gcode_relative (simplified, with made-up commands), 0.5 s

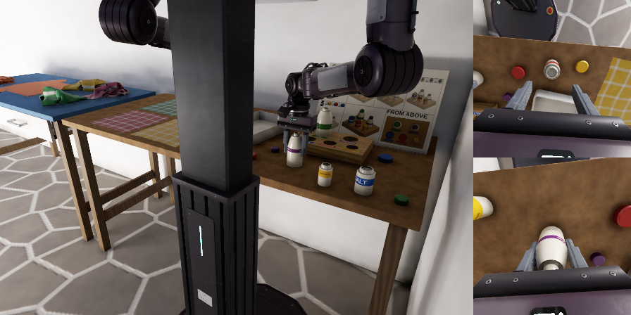R 270 -2 851, 0 0 -100, -5 100 0, 46. L 201 243 947, 0 0 -100, -5 100 0, 70. Base. Camera -566 -395 1232, 73 55 -41, 60 -80 -1

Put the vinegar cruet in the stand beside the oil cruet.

T1 G91 G1 X15.3 Y-8.9 Z51.2 A0.0 B0.0 C0.0 S36.2
